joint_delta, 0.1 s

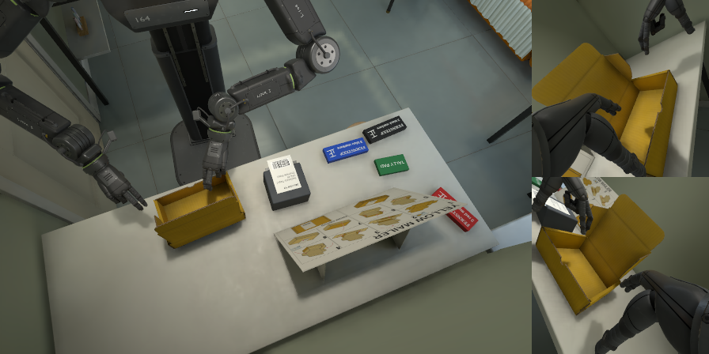R joints 19 66 -54 116 28 -30 34, 442 -221 892, 15 9 -98, 85 50 18, 81, tips 12 -10 103, 20 89 104, 5 90 105, -8 34 55, -18 33 50. L joints 36 34 -78 115 5 -62 58, 427 9 886, 13 -7 -99, -87 47 -15, 81, tips 13 11 103, 20 -88 105, 5 -89 106, -8 -34 56, -18 -33 50. Torso joints 823. Base. Camera 822 64 1740, -37 10 -92, 24 97 0

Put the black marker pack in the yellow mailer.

R501499499498501500499499t500500500i500500500m500501500r500500499l500500500 L474507509525455473535499t499500500i500499499l500500500 B500500500
